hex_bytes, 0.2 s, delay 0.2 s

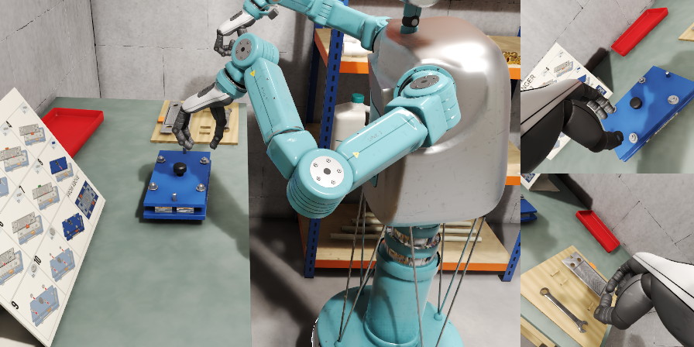R -62 441 1452, 0 100 0, -99 0 -10, 0, tips 17 35 102, 20 53 100, 6 44 71. L -98 473 971, 1 100 0, 100 -1 -7, 34, tips 16 -24 124, 23 -72 125, 6 -73 125. Base. Camera 635, 2 49 87, 100 -5 0

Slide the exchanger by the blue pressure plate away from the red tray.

800800800800800800D9D7F577D8317E887F8348008018148008008008008008008897EE8CB82E80679781480779581A800800800
